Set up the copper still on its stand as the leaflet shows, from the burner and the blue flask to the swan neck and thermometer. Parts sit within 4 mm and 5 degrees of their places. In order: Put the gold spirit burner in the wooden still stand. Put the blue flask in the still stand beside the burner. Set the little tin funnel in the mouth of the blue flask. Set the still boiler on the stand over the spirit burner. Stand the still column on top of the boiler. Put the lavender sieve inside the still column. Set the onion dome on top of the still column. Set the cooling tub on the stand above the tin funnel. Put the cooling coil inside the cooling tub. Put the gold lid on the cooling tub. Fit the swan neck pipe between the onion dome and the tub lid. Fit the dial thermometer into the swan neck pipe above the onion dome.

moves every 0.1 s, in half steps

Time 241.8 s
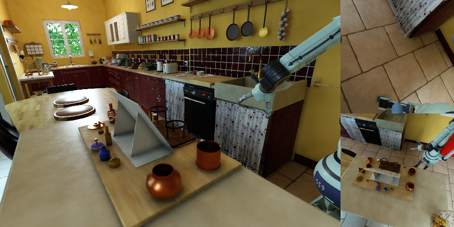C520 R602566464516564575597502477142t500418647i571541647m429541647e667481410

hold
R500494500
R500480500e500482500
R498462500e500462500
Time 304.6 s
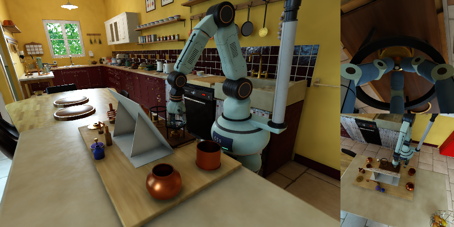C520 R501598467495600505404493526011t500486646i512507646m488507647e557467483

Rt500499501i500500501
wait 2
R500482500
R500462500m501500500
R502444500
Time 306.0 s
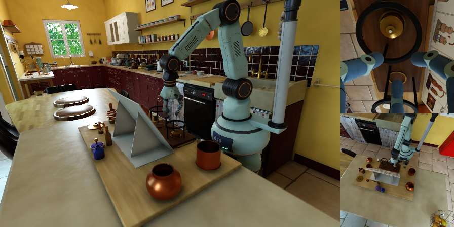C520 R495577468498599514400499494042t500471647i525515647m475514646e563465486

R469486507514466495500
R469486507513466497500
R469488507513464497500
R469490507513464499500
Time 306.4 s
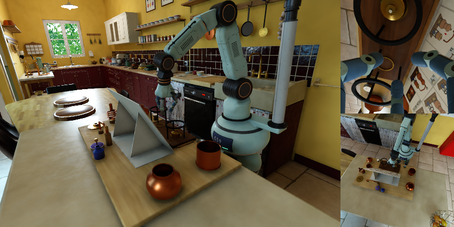C520 R488574470496597523405504468042t500471647i525515647m475514646e559467484

R469492507513466499500
R469496507515466500500
R467498506514466501500
R468500504514464503500
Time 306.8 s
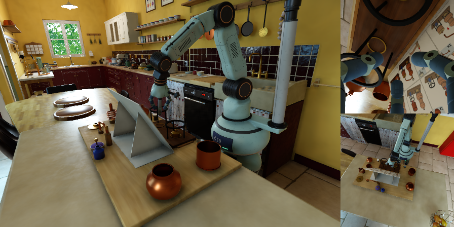C520 R481573472489595531416508446042t500471647i525515647m475514646e556468482

R468500504514464503500
R468504504512466503500
R467506502511466505500
R468506502511466505500
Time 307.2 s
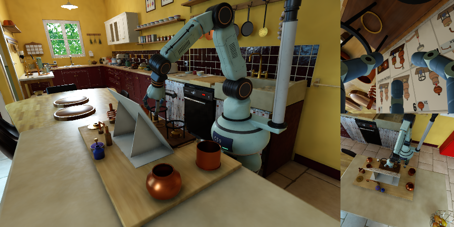C520 R473574473478591535433512427042t500471647i525515647m475514646e554469481

R472506503511468505500
R477506502509474506500
R483506502507480506500
R487506503505482503500
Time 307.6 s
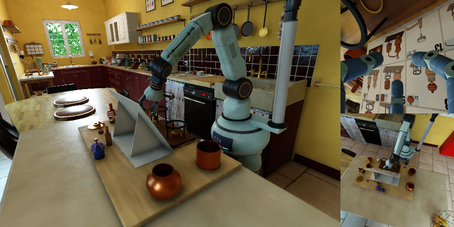C520 R468575473468588536449516416042t500471647i525515647m475514646e553469480

R489504503503488503500
R494502500503494503500
R500500500
R500500500500500500500
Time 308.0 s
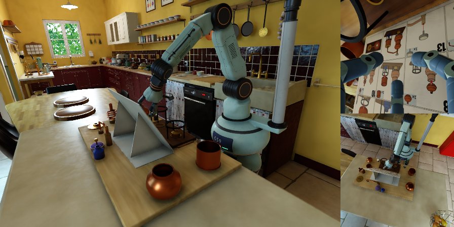C520 R466575474465586536454517413042t500471647i525515647m475514646e553470480

hold
R500500500
hold
B500502500
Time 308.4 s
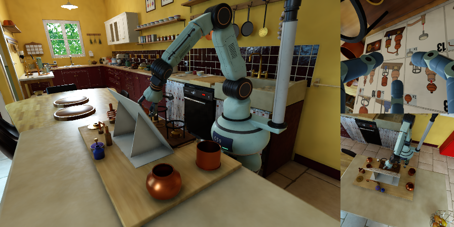C520 R466575474465586536454517413042t500471647i525515647m475514646e553470480

B500507500
B500512500
B500517500
B500521500
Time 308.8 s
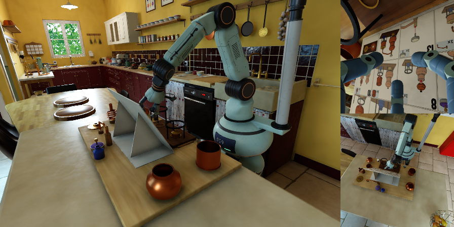C520 R469575469465587536454517413042t500471647i525515647m475514646e555470477

B500525500
B500529500
B500531500
B500533500
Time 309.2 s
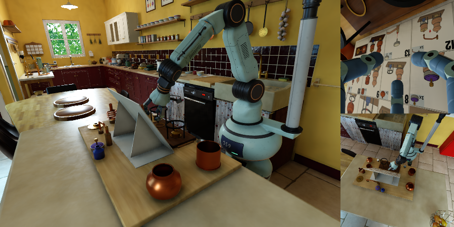C520 R477575458465586536454517413042t500471647i525515647m475514646e562470467

B500535500
B500537500
B500537500
B500537500
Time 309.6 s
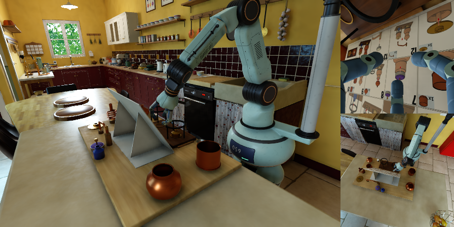C520 R486575445465586536453517413042t500471647i525515647m475514646e571470453

B500536500
B500535500
B500533500
B500530500
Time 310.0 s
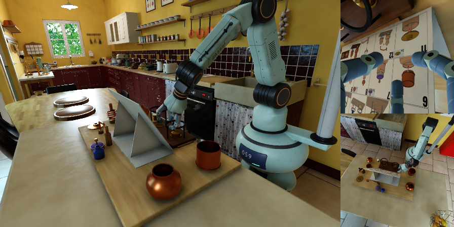C520 R494575433465586536453517413042t500471647i525515647m475514646e579470441

B500527500
B500523500
B499519500
B499514500
